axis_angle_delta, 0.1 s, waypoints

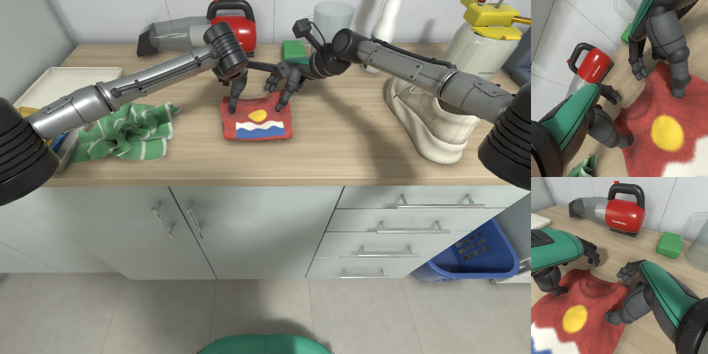R 688 -23 901, -16 55 -82, 97 22 -5, 74, tips 15 2 124, 24 91 125, 7 91 125, -10 40 66, -21 39 60. L 679 76 908, 15 19 -97, -99 11 -13, 73, tips 15 -3 124, 24 -90 125, 7 -90 125, -10 -40 66, -21 -39 59. Base. Head 0 46. Camera 131 0 1293, 61 0 -80, 0 -100 0

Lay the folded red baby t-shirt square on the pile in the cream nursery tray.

right position: -0.1 -0.6 0.0; rotation: -0.03 -0.05 -1.00 6.8; gripper: 7.4; thumb: -0.1 0.0 0.0; index: 0.0 0.0 0.0; middle: 0.0 -0.1 0.0; ring: 0.0 0.0 0.0; little: 0.1 0.0 0.0
left position: -0.1 0.0 0.2; rotation: -0.08 -0.98 -0.16 3.0; gripper: 7.3; thumb: 0.0 -0.1 0.1; index: 0.0 0.0 0.0; middle: 0.0 0.0 0.0; ring: 0.0 0.0 -0.1; little: 0.0 0.0 -0.1
base: -0.1 0.0 0.0
head: 0.4 -0.1
